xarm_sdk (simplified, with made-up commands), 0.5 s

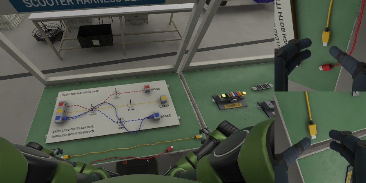R 241 -442 105, 40 1 -92, 91 10 40, 32, tips 0 -25 145, 12 23 146, -12 24 146. L 165 457 106, 30 6 -95, -95 -6 -30, 32, tips 0 25 145, 12 -24 146, -12 -24 147. Base. Camera 97 -5 902, 54 -3 -84, -5 -100 0
right.set_servo_cartesian([240.9, -441.7, 105.3, 156.7, 1.9, 95.2])
right.set_gripper_position(214)
right.move_thumb(0.0, -25.2, 145.4)
right.move_index(11.5, 23.4, 146.2)
right.move_middle(-11.5, 23.9, 146.4)
left.set_servo_cartesian([164.6, 456.8, 105.5, -162.4, 1.9, -85.6])
left.set_gripper_position(213)
left.move_thumb(0.0, 25.0, 145.4)
left.move_index(11.5, -23.7, 146.3)
left.move_middle(-11.5, -23.9, 146.6)
base.move(0.0, 0.0, 0.0)

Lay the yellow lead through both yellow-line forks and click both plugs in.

right.set_servo_cartesian([244.7, -440.8, 104.8, 156.8, 1.9, 95.2])
right.move_thumb(0.0, -25.0, 145.4)
right.move_index(11.5, 23.5, 146.1)
right.move_middle(-11.5, 23.7, 146.4)
left.set_servo_cartesian([168.4, 458.0, 104.5, -162.5, 1.9, -85.7])
left.set_gripper_position(212)
left.move_thumb(0.0, 25.5, 145.4)
left.move_index(11.5, -23.8, 146.3)
left.move_middle(-11.5, -24.0, 146.6)
base.move(0.5, 0.0, 0.0)
